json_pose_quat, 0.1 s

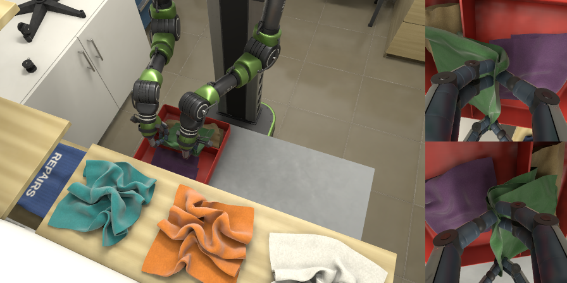R 527 -78 132, -11 10 -99, -99 -1 11, 0, tips 0 -7 143, 12 7 145, -12 8 145. L 527 46 132, -11 -10 -99, 99 -2 -11, 0, tips 0 7 143, 12 -9 145, -12 -9 145. Base. Camera 973 399 1183, -42 -24 -88, -38 92 -8
{"right": {"position": [0.527, -0.078, 0.132], "rotation": [0.003, 0.706, -0.704, -0.077], "gripper": 0.000, "thumb": [0.000, -0.007, 0.143], "index": [0.012, 0.007, 0.145], "middle": [-0.012, 0.008, 0.145]}, "left": {"position": [0.527, 0.046, 0.132], "rotation": [0.005, -0.708, -0.702, 0.076], "gripper": 0.000, "thumb": [0.000, 0.007, 0.143], "index": [0.012, -0.009, 0.145], "middle": [-0.012, -0.009, 0.145]}, "base": [0.000, 0.000, 0.000]}

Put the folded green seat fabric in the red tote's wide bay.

{"right": {"position": [0.541, -0.078, 0.121], "rotation": [-0.012, 0.704, -0.707, -0.064], "thumb": [0.000, -0.002, 0.141], "index": [0.012, 0.004, 0.144], "middle": [-0.012, 0.004, 0.144]}, "left": {"position": [0.542, 0.046, 0.120], "rotation": [-0.008, -0.710, -0.702, 0.062], "thumb": [0.000, 0.003, 0.141], "index": [0.012, -0.005, 0.143], "middle": [-0.012, -0.004, 0.144]}}
